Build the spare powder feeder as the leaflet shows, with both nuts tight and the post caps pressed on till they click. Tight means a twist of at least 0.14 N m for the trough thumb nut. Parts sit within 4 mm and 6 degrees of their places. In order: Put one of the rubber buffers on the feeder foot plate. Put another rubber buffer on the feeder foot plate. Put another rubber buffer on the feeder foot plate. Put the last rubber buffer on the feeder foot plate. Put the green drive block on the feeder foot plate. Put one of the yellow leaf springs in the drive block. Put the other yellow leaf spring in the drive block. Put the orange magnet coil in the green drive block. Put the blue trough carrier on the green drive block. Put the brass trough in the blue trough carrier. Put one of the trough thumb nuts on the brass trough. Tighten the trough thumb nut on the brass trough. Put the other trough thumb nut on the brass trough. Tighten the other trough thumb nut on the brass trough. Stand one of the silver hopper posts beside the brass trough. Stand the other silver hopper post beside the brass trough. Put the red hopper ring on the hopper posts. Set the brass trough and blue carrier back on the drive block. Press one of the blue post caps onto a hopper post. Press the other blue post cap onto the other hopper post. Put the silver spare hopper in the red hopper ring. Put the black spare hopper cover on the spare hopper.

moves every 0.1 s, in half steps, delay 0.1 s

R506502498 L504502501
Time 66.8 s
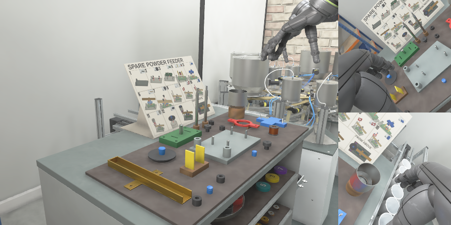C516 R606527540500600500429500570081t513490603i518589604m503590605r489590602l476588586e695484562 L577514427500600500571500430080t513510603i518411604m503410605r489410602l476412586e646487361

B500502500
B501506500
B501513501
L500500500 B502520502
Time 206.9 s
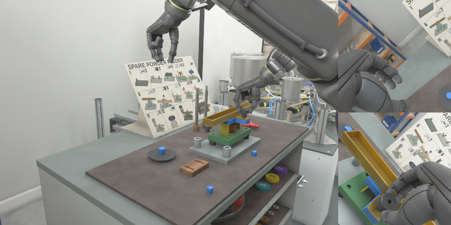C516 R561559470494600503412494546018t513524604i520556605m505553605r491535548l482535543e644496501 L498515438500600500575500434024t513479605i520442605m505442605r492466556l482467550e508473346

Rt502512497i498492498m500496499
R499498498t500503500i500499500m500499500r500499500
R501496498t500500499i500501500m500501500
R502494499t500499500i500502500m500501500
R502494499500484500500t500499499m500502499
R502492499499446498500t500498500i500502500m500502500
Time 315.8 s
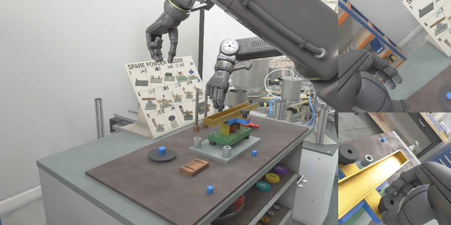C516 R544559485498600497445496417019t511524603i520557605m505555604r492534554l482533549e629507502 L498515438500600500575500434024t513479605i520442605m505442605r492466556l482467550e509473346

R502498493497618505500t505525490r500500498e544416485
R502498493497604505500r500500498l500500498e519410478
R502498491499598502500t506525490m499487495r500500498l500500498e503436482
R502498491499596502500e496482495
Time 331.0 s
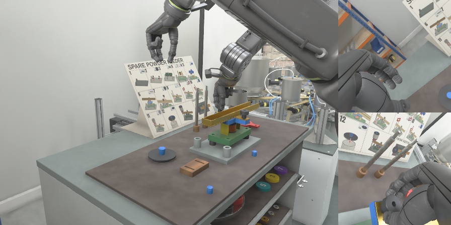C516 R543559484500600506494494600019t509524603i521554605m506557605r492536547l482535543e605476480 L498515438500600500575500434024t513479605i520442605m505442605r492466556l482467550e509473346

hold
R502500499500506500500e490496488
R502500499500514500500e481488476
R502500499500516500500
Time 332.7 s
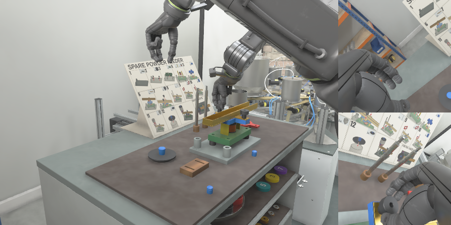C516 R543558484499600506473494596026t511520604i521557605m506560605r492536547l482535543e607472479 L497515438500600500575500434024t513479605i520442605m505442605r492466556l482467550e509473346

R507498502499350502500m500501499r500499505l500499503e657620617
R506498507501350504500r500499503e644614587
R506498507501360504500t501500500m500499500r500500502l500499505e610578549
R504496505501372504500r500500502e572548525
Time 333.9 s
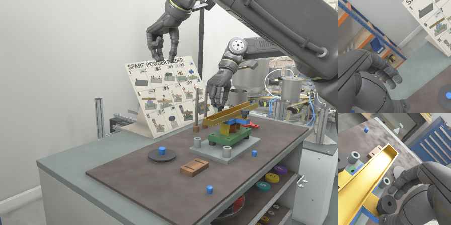C516 R544558485498600496451496413031t512517605i520561605m506561605r492534556l482532550e627510502 L498515438500600500575500434024t513479605i520442605m505442605r492466556l482467550e509473346

R498500494496428501500
R501498496498468501500
hold
hold
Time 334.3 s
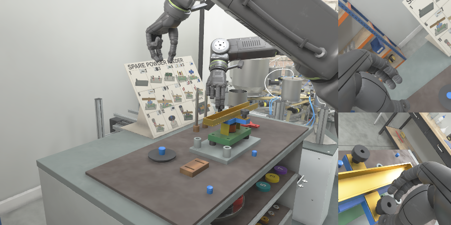C516 R543558484499600494481494402031t512517605i520561605m506561605r492534556l482532550e618510499 L498515438500600500575500434024t513479605i520442605m505442605r492466556l482467550e509473346

hold
R505502503t500505500i500497500m500496500
R506504505t500506500i500496500m500495500
R507504504t500506500i500496500m500495500
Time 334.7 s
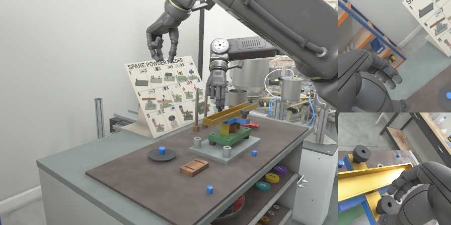C516 R544559485499600494481494402025t512521605i520559605m506558605r492534556l482532550e618510499 L498515438500600500575500434024t513479605i520442605m505442605r492466556l482467550e509473346

R504502501500506500500t500501500i500496500m500495500
R504502499500530500500i500498501m499500500
R504500499500554500500t502512497i499496499m499495498r500500499e550490513
R504500499500550500500t503524492i498492497m499491496r500500497l500501498
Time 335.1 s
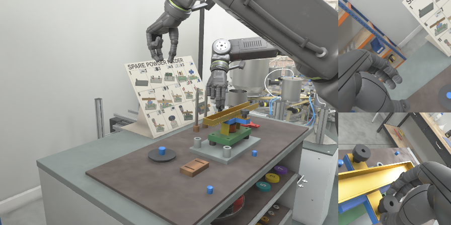C516 R544559485498600494469494405022t511522605i520556606m505556605r492534555l482532550e622510500 L498515438500600500575500434024t513479605i520442605m505442605r492466556l482467550e509473346

R504498499498532501500t505531487i498487495m500486494l501500498
Rt505526490i498489497m500487495l501500498
Rt506526489i498488496m500486494r500500498l501500498
Rt506527489i498487496m499485494r500500498
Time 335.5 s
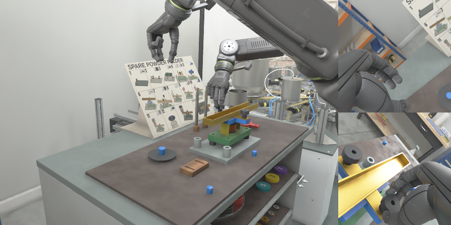C516 R544559485498600494456493410019t510524604i520556605m505557605r492534553l483533547e626509501 L498515438500600500575500434024t513479605i520442605m505442605r492466556l482467550e509473346

R501498498m499485493r500500498l500500498
Rr500500498l500500498
R501498498502508501500
R501498498502522499500r500500498l500501498
R501498498500526500500
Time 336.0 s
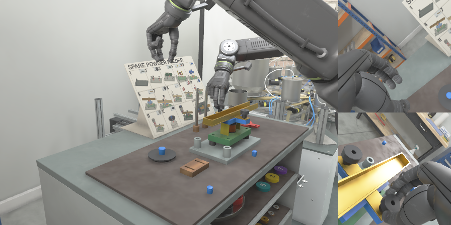C516 R544559485497600494455493411019t510524604i520556605m505557605r492534550l482533545e626509501 L498515438500600500575500434024t513479605i520442605m505442605r492466556l482467550e509473346

hold
R502498499t508527488r500501499l500501499
hold
Rt510527488m499484493
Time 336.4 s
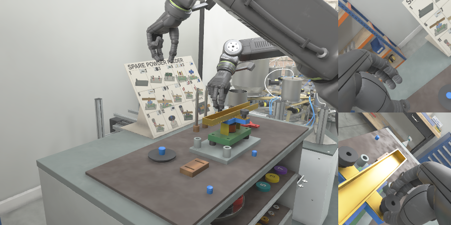C516 R544559485497600494446494416019t509525604i520555605m505557605r492534548l482534543e629508502 L498515438500600500575500434024t513479605i520442605m505442605r492466556l482467550e509473346

hold
R501498498500504500500r499501499
R501498498500514500500
R502498499502522499500
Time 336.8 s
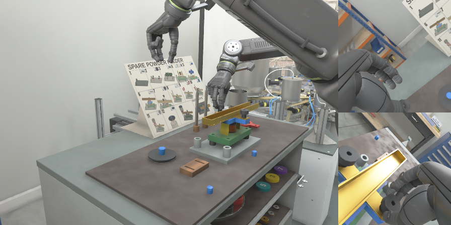C516 R544559485497600494446493416019t509525604i521555605m505557605r492535548l482535543e629508502 L498515438500600500575500434024t513479605i520442605m505442605r492466556l482467550e509473346

R502498499502520499500
Rt511527489r500501499
R501498498500506500500
hold
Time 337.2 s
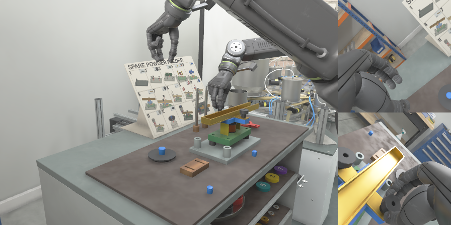C516 R544559485496600495438494422019t508525604i521554605m505557605r491536547l482535543e631507502 L498515438500600500575500434024t513479605i520442605m505442605r492466556l482467550e509473346

Rt513528488
hold
R501498498500508500500
R501498498500518500500
R502498499500520500500
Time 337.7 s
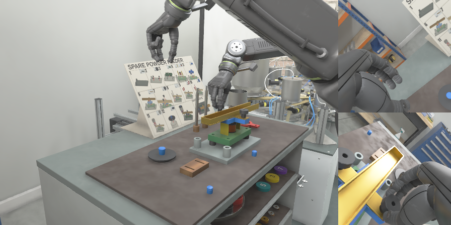C516 R544559485496600495435494424019t509525604i521554605m505557605r491536547l482535543e632507502 L498515438500600500575500434024t513479605i520442605m505442605r492466556l482467550e509473346

R502498499
hold
Rt514528488
hold
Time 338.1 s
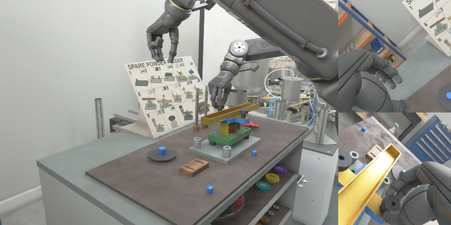C516 R544559485496600495431494428019t509525604i521554605m505557605r491536547l482535543e634507502 L498515438500600500575500434024t513479605i520442605m505442605r492466556l482467550e509473346

hold
R498498494500456500500e457506494
R495498489500418500500
R492498488501418502500i497488496
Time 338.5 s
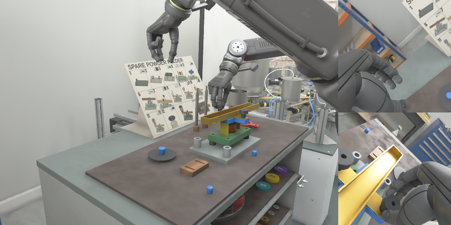C516 R544559485497600495446494416019t513524604i520555605m505556605r491536547l482535543e629508502 L498514438500600500575500434024t513479605i520442605m505442605r492466556l482467550e509473346

R495500491499448502500
R498498494t506528488i497487495
R503498495
Rt502528488m500488494
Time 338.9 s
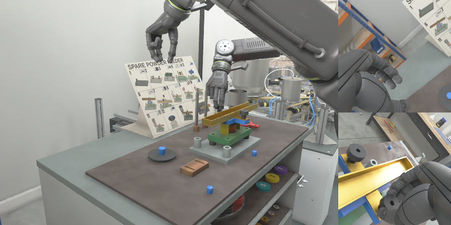C516 R543559484497600494466493406018t518524604i519555605m504554605r491536547l482535543e623509501 L498515438500600500575500434024t513479605i520442605m505442605r492466556l482467550e509473346

hold
hold
R501498498500496500500t502527488i499487495
R499498496500490500500
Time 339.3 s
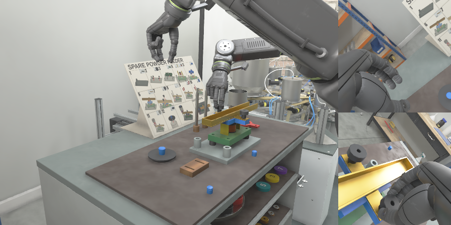C516 R543559484498600494467494406018t517524604i518556605m504555605r491536547l482535543e622509501 L498515438500600500575500434024t513479605i520442605m505442605r492466556l482467550e509473346

R499498496500488500500t501527489
hold
Rt499527489
Rt498522492i500489497m501490496
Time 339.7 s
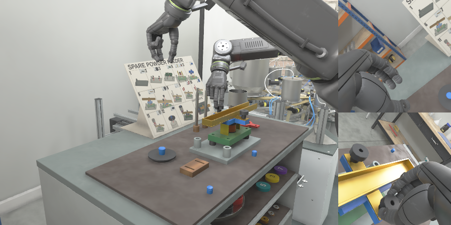C516 R543559484498600494472494404018t517525604i519556605m504555605r491536547l482535543e621510500 L498515438500600500575500434024t513479605i520442605m505442605r492466556l482467550e509473346

Rt497518494i500490498m501492497
Rt496519494
Rt496520493i498489497m500490496
Rt496522492i498489496
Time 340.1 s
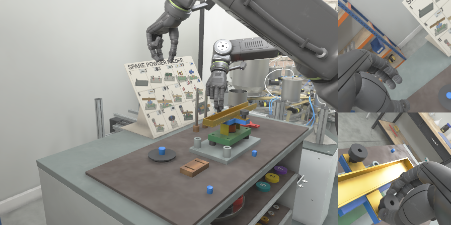C516 R543559483498600494471494404019t516524605i520556605m505555605r491536547l482535543e621510500 L498515438500600500575500434024t513479605i520442605m505442605r492466556l482467550e509473346

Rt497525491i498488496m500488495
Rt498527489i499487495m500487494
hold
R502498499500498500500
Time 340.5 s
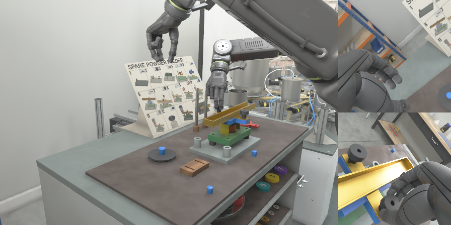C516 R543559483498600494471494404019t515524604i520556605m505555605r491536547l482535543e621510500 L498515438500600500575500434024t513479605i520442605m505442605r492466556l482467550e509473346

Rt497527489
R500498500
hold
R502498499
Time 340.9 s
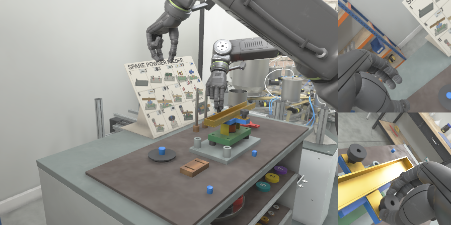C516 R543559484498600494472494404019t515524604i520555605m505555605r491536547l482535543e620510500 L498515438500600500575500434024t513479605i520442605m505442605r492466556l482467550e509473346

hold
Rt496527489
hold
hold
hold
R502496499
Rt495527489
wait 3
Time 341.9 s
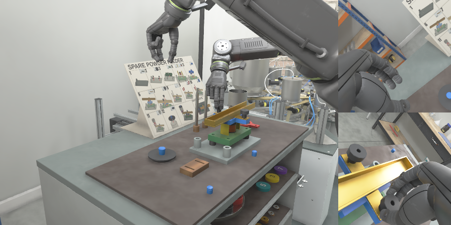C516 R543559484498600494472494404019t514524604i520556605m505556605r491536547l482535543e620510500 L498515438500600500575500434024t513479605i520442605m505442605r492466556l482467550e509473346

Rt496515495i499493498m500492497
Rt500501500i500499500m500499500
Rt500499500i500501500m500501500
Rt500499500i500501500m500501500
Rt499499500i500502500m500502500
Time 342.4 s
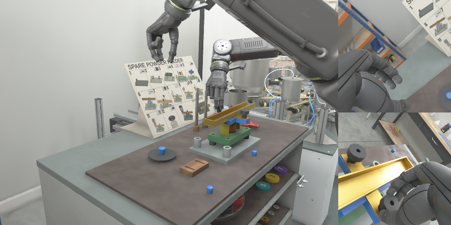C516 R543559484498600494472494404023t515522605i520558605m505558606r491536547l482535543e620510500 L498515438500600500575500434024t513479605i520442605m505442605r492466556l482467550e509473346

Rt499498500i500502500m500502500
Rt499496500i500503500m500504500
Rt499497500i500502500m500502500
Rt499497500i500501500r500499503l500500502
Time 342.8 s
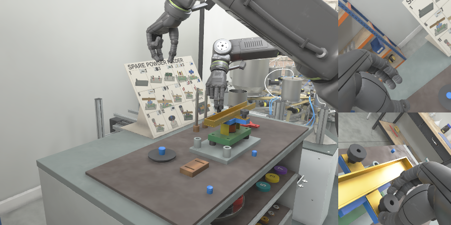C516 R543559484498600494472494404029t514519605i520561605m505561606r491536547l482535543e620510500 L498515438500600500575500434024t513479605i520442605m505442605r492466556l482467550e509473346

Ri500499500l500499503
Rt499499500r500498506l500498505
Ri499500500r500499503l500499503
hold
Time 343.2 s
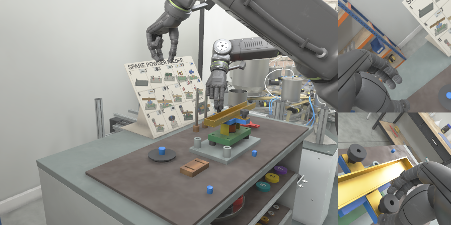C516 R543559484498600494472494404030t513518605i520560605m505561606r492534552l482533547e620510500 L498515438500600500575500434024t513479605i520442605m505442605r492466556l482467550e509473346

R502496499r500500502l501500501
R502492499
R502484499l500500501
R501474498r500500502l500500501
R501466498l500500501e497480497
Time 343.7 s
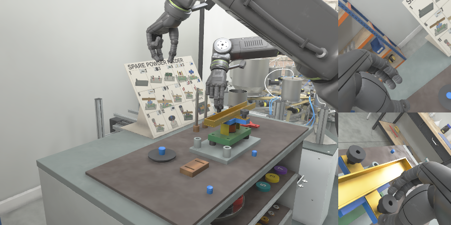C516 R543557484498600494472494404031t513518605i519560605m505561606r492534554l482533548e620509500 L498515438500600500575500434024t513479605i520442605m505442605r492466556l482467550e509473346

R501462498l500500501
R501460498l500500501
R501464498
R504474499
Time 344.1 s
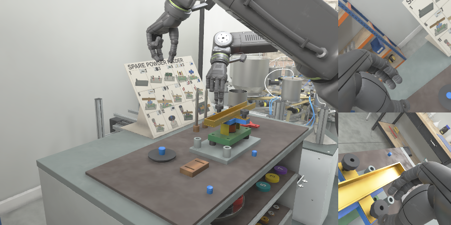C516 R543551484498600494472494404031t513518605i519560605m505561606r492534555l482533550e620506500 L498515438500600500575500434024t513479605i520442605m505442605r492466556l482467550e509473346

hold
R502494499
hold
hold
hold
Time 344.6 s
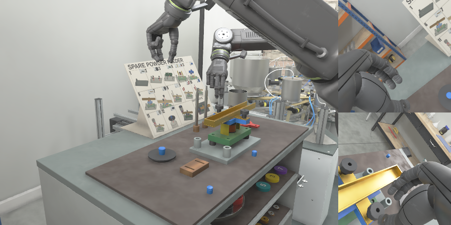C516 R543549484498600494472494404031t513518605i519560605m505561606r492534555l482533550e620505499 L498515438500600500575500434024t513479605i520442605m505442605r492466556l482467550e509473346

Rt499498500i500504501m500497498
Rt499490501i498513502m499486490
Rt499480500i496522500m499479476
Rt500476499i495523498m500480464
Rt500481498i495515497m501490469
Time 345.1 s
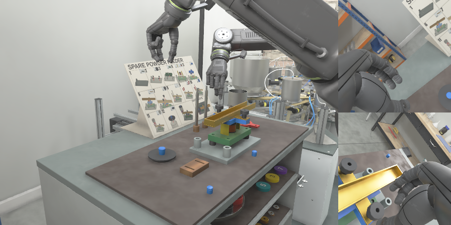C516 R543549484498600494472494404044t512504606i517578607m504542588r492534555l482533550e620505499 L498515438500600500575500434024t513479605i520442605m505442605r492466556l482467550e509473346

Ri497507498
hold
Rm500500498
Rt500507501i499498500
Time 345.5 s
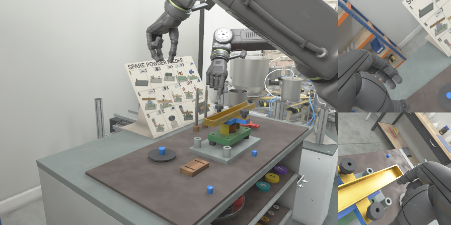C516 R543549484498600494472494404060t512490603i513589604m505537563r492534555l482533550e620505499 L498515438500600500575500434024t513479605i520442605m505442605r492466556l482467550e509473346

R497496505500508500500t500513501i499493501
R493494512500518500500t500516501i500488501
R486490525502532499500t500514501i500485501
R482488532502542499500t500514500i500487500
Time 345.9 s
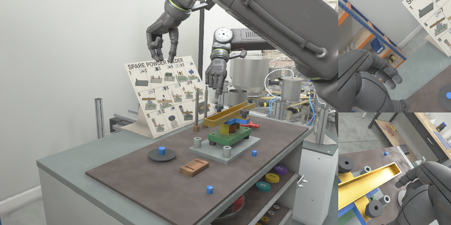C516 R542549485498600494467494406041t512504604i512579605m505537563r492534555l482533550e621505500 L498515438500600500575500434024t513479605i520442605m505442605r492466556l482467550e509473346

R480486537502548499500t500513500i500488500
R478486538500550500500t500512500i500488500e513488500
R478486538500550500500t500508500i500488500e508484500
R478486538500550500500t501504499i501494499l501500500e510484499
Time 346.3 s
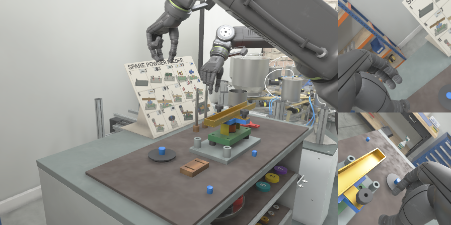C516 R538547492497600495441494420016t512520605i512561605m505536562r492534555l482533550e623503500 L498515438500600500575500434024t513479605i520442605m505442605r492466556l482467550e509473346

R478486538502550499500t500499500i500499500e506484498
R478486538502550501500t501500500i500499500e506484498
R476486538502550501500t501511497i501488497m500500498r500500499l500500499
R476486540502550501500t500501500i500499500m500501500r500499500l500500501
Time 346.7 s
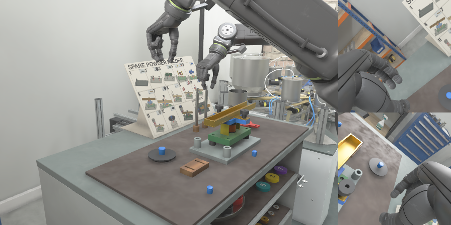C516 R534545499496600497421495439011t513523604i513556605m505536562r492534555l482533549e625500500 L498515438500600500575500434024t513479605i520442605m505442605r492466556l482467550e509473346

R476484538500550500500t500502500i500499500m500500501r500499500
R478486538500550500500t500510498i501491498m500500499r500500499l500500499
R478484538502550499500t499500500i500499500m500500501r500501500l501500500
R480488537502550501500t499496501i499503501l501500500e491474492
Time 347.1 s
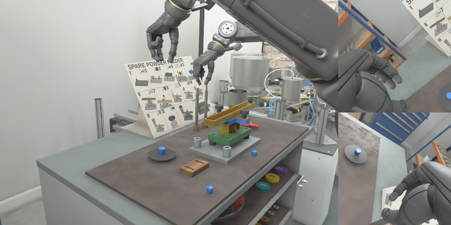C516 R530543505496600497408495461001t513530603i514550603m505537561r492533555l482533549e624498499 L498515438500600500575500434024t513479605i520442605m505442605r492466556l482467550e509473346

R482498530502540501500t500492502i499507502m500500501r500500501l500500501
R487510520502530501500
R493514510
R497510505500508500500
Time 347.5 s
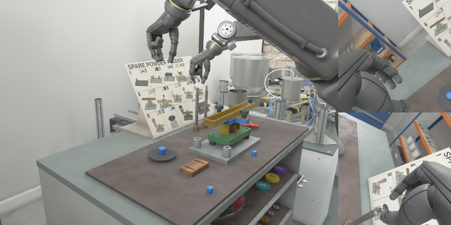C516 R527544510496600499402496483011t513523605i513556605m505537563r492534556l482533550e623495498 L498515438500600500575500434024t513479605i520442605m505442605r492466556l482467550e509473346

hold
hold
hold
R503514495
R502530493
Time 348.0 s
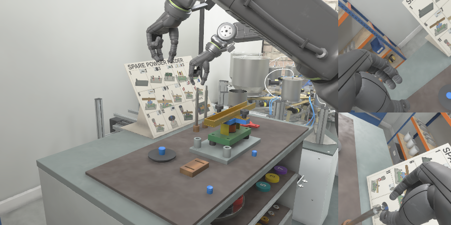C516 R527544510496600499401495484011t513522605i513556605m505537563r492534556l482533550e623495498 L498515438500600500575500434024t513479605i520442605m505442605r492466556l482467550e509473346

R500542494
R501546496
R501544498
R501540498
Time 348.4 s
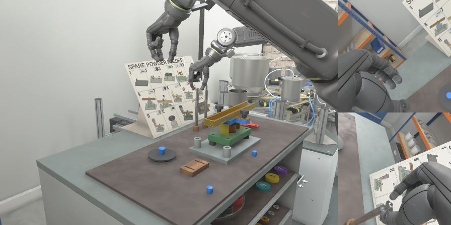C516 R527551510496600499401496484011t513522605i513556605m505537563r492534556l482533550e623499499 L498515438500600500575500434024t513479605i520442605m505442605r492466556l482467550e509473346

R501526498
R501514498
hold
R504500499502502499500
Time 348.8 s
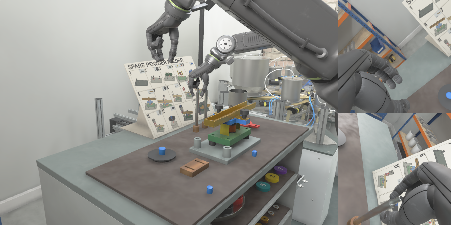C516 R527555510496600499401495484011t513522605i513556605m505537563r492534556l482533550e623500499 L498515438500600500575500434024t513479605i520442605m505442605r492466556l482467550e509473346

Re495492497
hold
R501498498500500500500
hold
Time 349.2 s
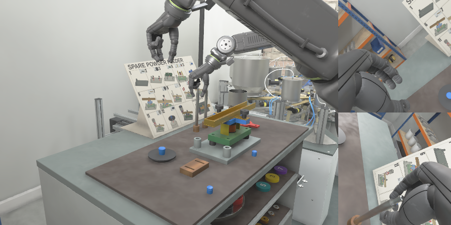C516 R527555510496600500401496485011t513522605i513556605m505537563r492534556l482533550e623499499 L498515438500600500575500434024t513479605i520442605m505442605r492466556l482467550e509473346

hold
R501498498
Rt500506500i500495500
R499500496
R499500496502500499500t500506500i500495500
